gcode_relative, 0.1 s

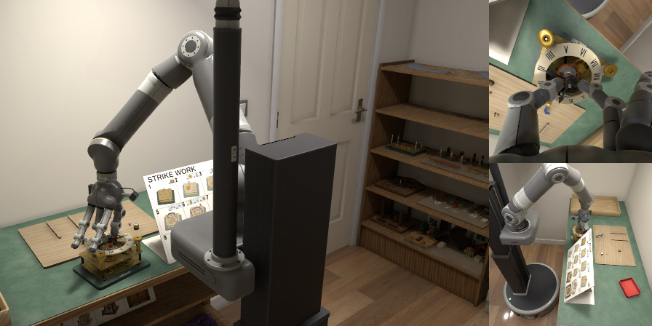R 483 189 128, -4 6 -100, -51 86 7, 27, tips 0 -26 176, 30 123 159, 0 24 178, -30 122 159. Base. Camera -746 699 842, 71 -61 -35, -65 -76 3

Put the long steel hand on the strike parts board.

G91 G1 X0.1 Y0.2 Z-0.7
